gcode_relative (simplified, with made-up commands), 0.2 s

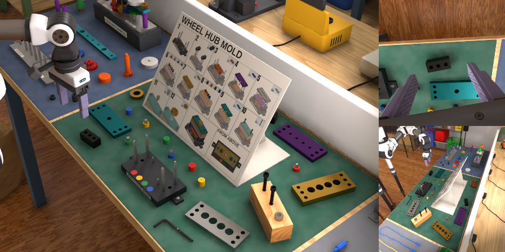R 594 95 1010, -2 0 -100, 13 99 0, 74. Base. Camera -133 -792 1861, 63 45 -64, 58 -81 0

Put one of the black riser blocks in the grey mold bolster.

G91 G1 X15.5 Y-11.2 Z-37.3 A0.1 B-0.3 C-1.3 S74.0
